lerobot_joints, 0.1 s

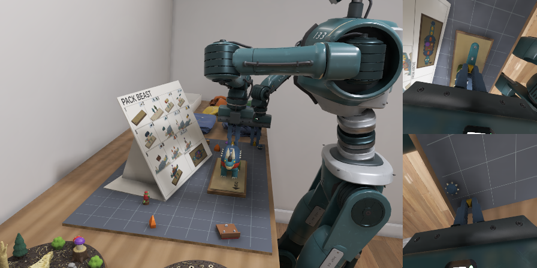R joints 80 89 -124 127 -119 57 -40, 250 -368 21, 0 1 -100, 100 -6 0, 11. L joints 86 4 -105 102 -98 75 11, 327 -62 102, 0 -1 -100, -100 -1 0, 11. Torso joints 459. Base. Camera 282 1112 461, 12 -95 -28, -99 -15 7
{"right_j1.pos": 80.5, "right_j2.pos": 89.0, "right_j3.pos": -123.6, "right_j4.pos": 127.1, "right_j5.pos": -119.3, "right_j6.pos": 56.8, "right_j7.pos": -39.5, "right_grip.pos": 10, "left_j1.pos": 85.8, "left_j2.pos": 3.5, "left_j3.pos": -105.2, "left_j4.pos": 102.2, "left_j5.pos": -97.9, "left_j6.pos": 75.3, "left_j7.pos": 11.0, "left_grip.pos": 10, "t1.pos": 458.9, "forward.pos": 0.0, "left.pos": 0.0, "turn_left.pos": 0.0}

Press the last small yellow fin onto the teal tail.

{"right_j1.pos": 80.7, "right_j2.pos": 89.2, "right_j3.pos": -123.5, "right_j4.pos": 127.2, "right_j5.pos": -119.0, "right_j6.pos": 57.1, "right_j7.pos": -39.8, "right_grip.pos": 0, "left_j1.pos": 85.5, "left_j2.pos": 3.6, "left_j3.pos": -105.6, "left_j4.pos": 102.1, "left_j5.pos": -97.9, "left_j6.pos": 75.2, "left_j7.pos": 11.0, "left_grip.pos": 0, "t1.pos": 457.5, "forward.pos": 0.0, "left.pos": 0.1, "turn_left.pos": 0.0}
